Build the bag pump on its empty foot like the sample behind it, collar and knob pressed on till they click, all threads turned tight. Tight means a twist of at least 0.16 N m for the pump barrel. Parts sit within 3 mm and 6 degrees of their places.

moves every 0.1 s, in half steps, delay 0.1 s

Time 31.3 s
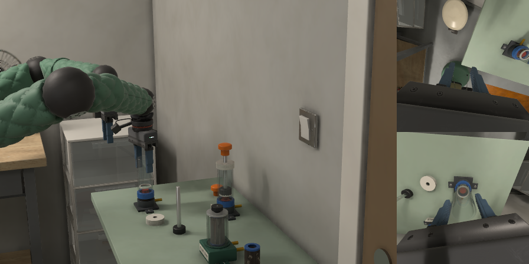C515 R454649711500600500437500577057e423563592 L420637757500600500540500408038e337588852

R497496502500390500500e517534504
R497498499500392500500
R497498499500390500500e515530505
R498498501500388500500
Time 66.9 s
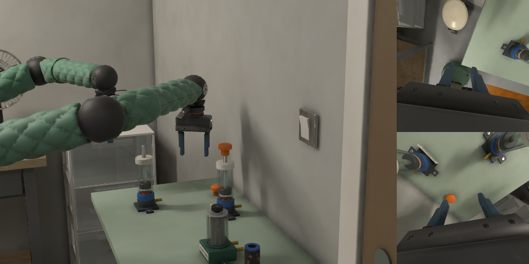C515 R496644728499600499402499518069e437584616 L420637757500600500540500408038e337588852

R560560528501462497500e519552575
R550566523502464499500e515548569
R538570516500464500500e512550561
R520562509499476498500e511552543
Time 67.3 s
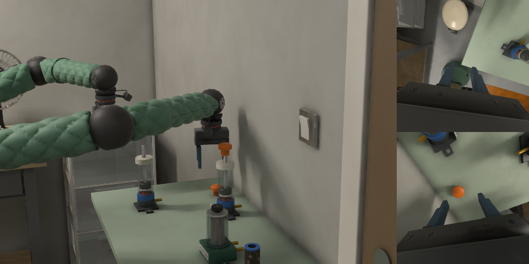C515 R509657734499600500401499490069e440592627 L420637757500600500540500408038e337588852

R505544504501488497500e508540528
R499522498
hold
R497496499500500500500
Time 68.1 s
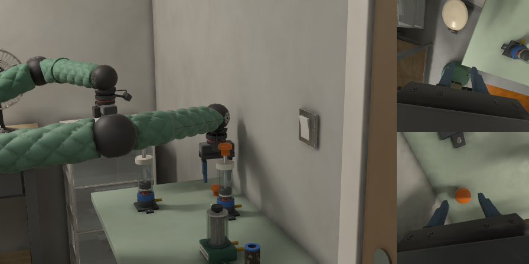C515 R512668735500600500402500478069e441598630 L420637757500600500540500408038e337588852

R497536499
R497530499
R497516499
R497504499
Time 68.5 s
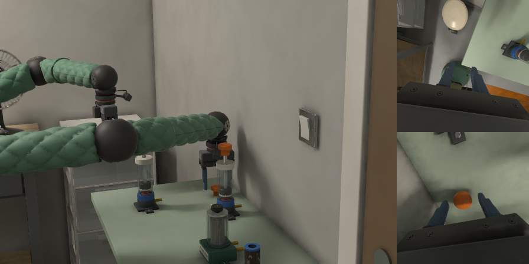C515 R512675735500600500402500478069e441601630 L420637757500600500540500408038e337588852

hold
R497496499500500500460
R497496499500500500460
R498496501500500500460
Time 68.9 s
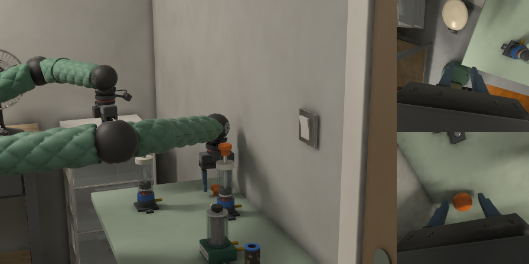C515 R512676735500600500402500478069e441602630 L420637757500600500540500408038e337588852

R498496501500500500460
R497496499500500500460
hold
hold
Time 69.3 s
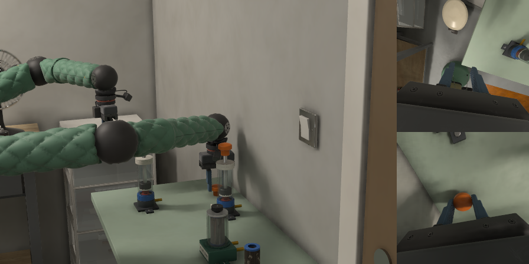C515 R512676735500600500402500478040e441602630 L420637757500600500540500408038e337588852

hold
R498480501
R497460499500496500500
R489434498500484500500
R481420493500472500500
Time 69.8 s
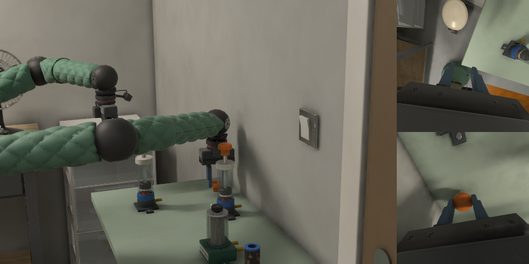C515 R512671735500600500403500476039e441600630 L420637757500600500540500408038e337588852

R468408487500464500500
R456412483500462500500e493464485
R447414479500462500500e491466475
R440420476500462500500e492474472
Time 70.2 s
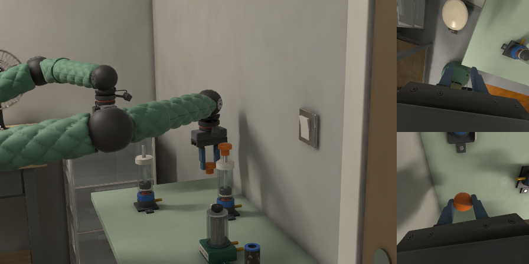C515 R505653732500600500412500452039e439592624 L420637757500600500540500408038e337588852

R436428474498462501500
R432430472498462501500
R428432472500460500500
R427434470501460502500
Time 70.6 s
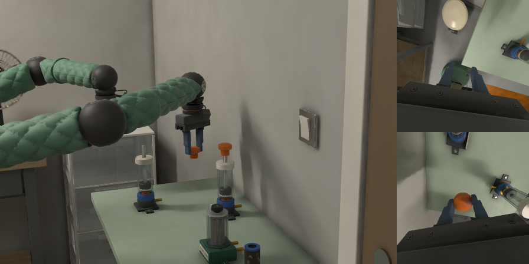C515 R492638727501600500429500429039e436585613 L420637757500600500540500408038e337588852

R424436470499462503500
R421440469498462501500e487480468
R419444469498460501500
R419446469500462500500
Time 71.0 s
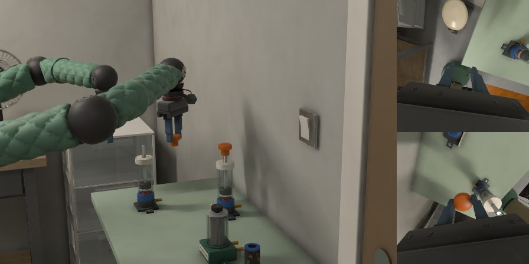C515 R476626720501600500452500412039e433580602 L420637757500600500540500408038e337588852

R416450468501462502500
R420456467499464503500
R432474474498468501500e492500477
R445494480498474501500e494500483
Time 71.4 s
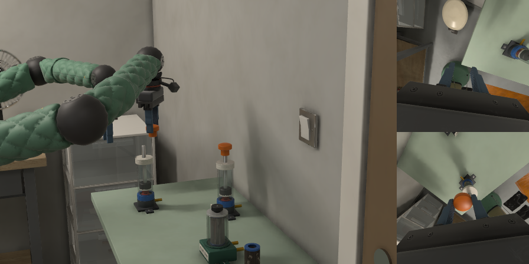C515 R460617713500600500477500403039e429578592 L420637757500600500540500408038e337588852

R468514490500486500500e501510494
R486526497500494500500
R496520500
hold
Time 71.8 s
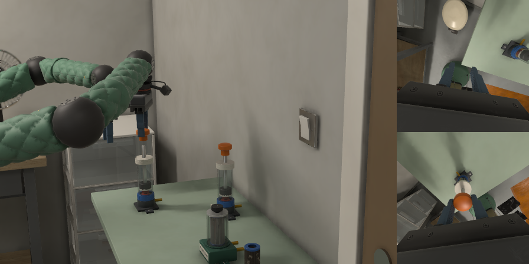C515 R455621711500600500487500401039e428579588 L420637757500600500540500408038e337588852

hold
hold
hold
R496508500
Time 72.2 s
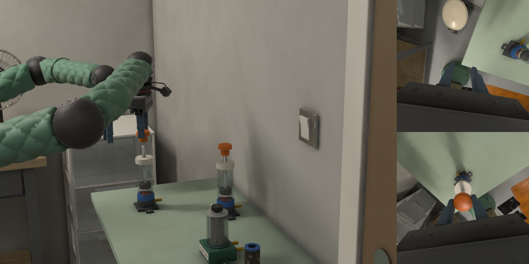C515 R455621711500600500487500401039e428579588 L420637757500600500540500408038e337588852

R496520500
R497524499
R498522501
R497522502
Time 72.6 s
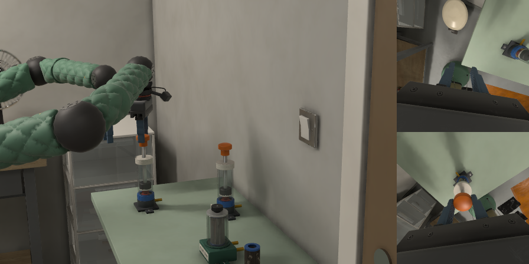C515 R454625711500600500487500401039e428581588 L420637757500600500540500408038e337588852

R497524502
R497524499
R497528499
R497530499
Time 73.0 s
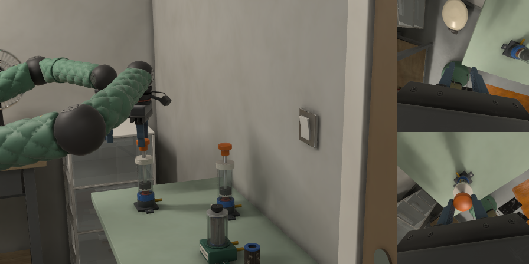C515 R454628711501600501487501401039e429583587 L420637757500600500540500408038e337588852

hold
hold
hold
R497514499
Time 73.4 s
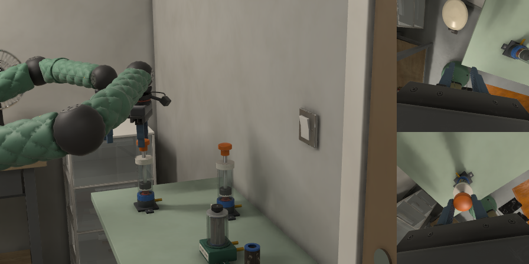C515 R454628711501600500487500401039e429583587 L420637757500600500540500408038e338589852

R497502499e504500510
R497500499
R497500499498500501521
hold
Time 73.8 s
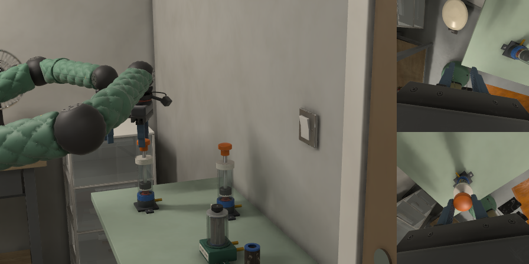C515 R455628711500600500487500401039e428582587 L420637757500600500540500408038e337589852

R496500500500500500500
R496496500
R496492500
R496476500
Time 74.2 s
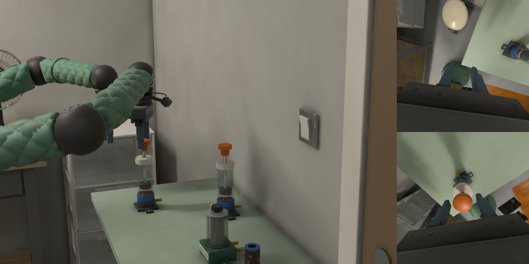C515 R455629711500600500487500401060e428582587 L420637757500600500540500408038e337588852

R496456500
R493438493
R488432481
R475438452e482484471
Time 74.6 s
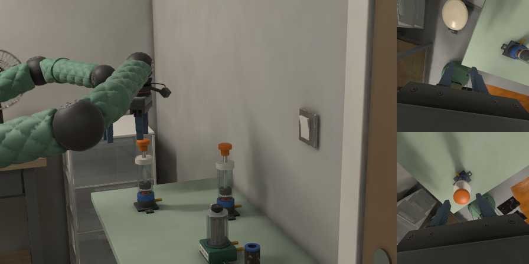C515 R454619709500600500487500401060e428580587 L420637757500600500540500408038e337588852

R463452426e472492444
R458466415
R458478418
R467488436
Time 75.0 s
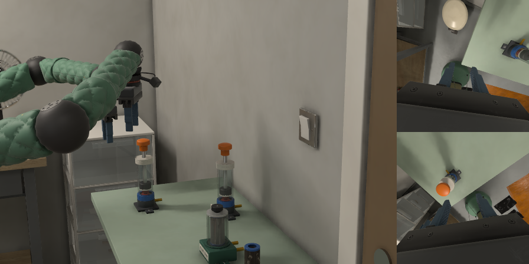C515 R447611695500600500487500401060e421578575 L420637757500600500540500408038e337588852

R476492458
R487494482
R492496495
hold
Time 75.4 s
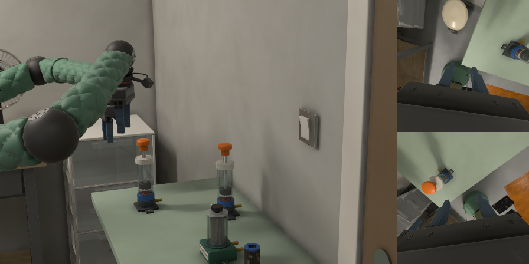C515 R443610687500600500487500401060e417580566 L420637757500600500540500408038e337588852

hold
hold
hold
hold
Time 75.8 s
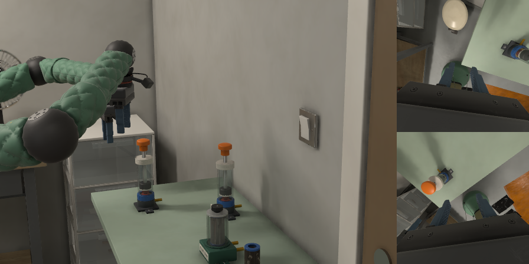C515 R443610686500600500487500401060e417580566 L420637757500600500540500408038e337588852

hold
hold
hold
hold
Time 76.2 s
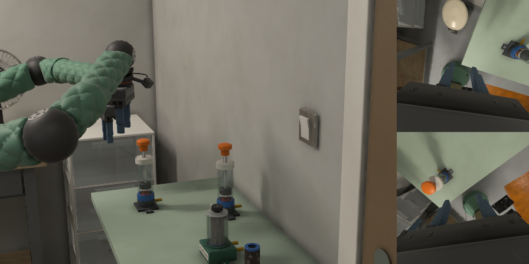C515 R443610687500600500487500401060e417580566 L420637757500600500540500408038e337588852

hold
hold
hold
hold
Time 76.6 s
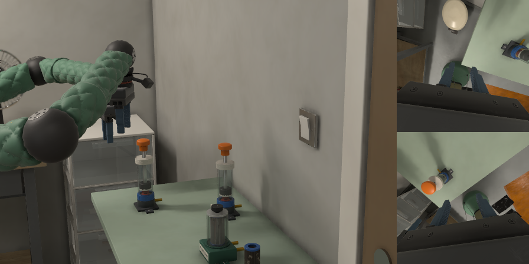C515 R443610687500600500487500401060e417580566 L420637757500600500540500408038e337588852

done
